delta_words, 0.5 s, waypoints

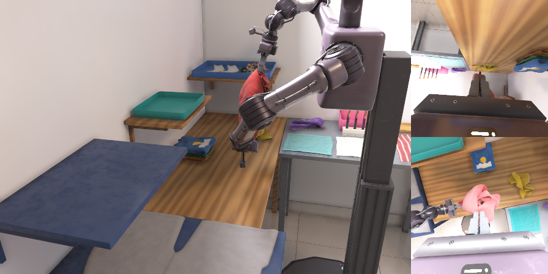R 239 337 1580, -25 97 8, 41 3 91, 2. L 177 681 1469, 25 52 82, -96 0 29, 3. Base. Camera 1624, -1 39 92, 100 3 0

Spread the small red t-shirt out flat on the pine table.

R down 25 tipaway 1 ccw 4 tipright 1 close 2 L left 11 up 65 near 55 tipnear 5 ccw 1 tipleft 3 close 3 B500500500
